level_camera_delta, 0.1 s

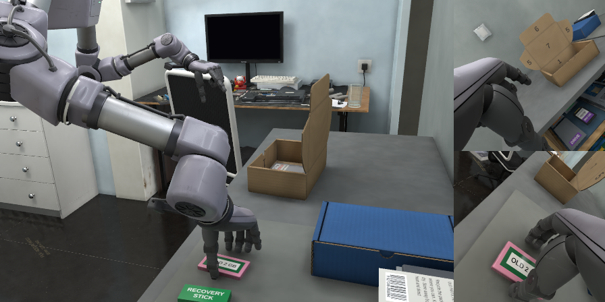R -25 434 618, 1 100 2, 40 -2 92, 66, tips 16 6 125, 24 88 126, 5 87 126, -15 88 121, -36 86 110. L -56 285 1351, 33 90 -27, -70 43 57, 71, tips 15 12 123, 26 -105 125, 5 -44 75, -11 -40 66, -27 -38 59. Base. Camera 1297, -2 34 94, 100 5 0

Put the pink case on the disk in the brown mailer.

R499503500500500500498t499501500i500497500m500496500r500496500l500499500 L500500500500500500501t500500500i500499500m500501499r500500500l500500500 B500500500
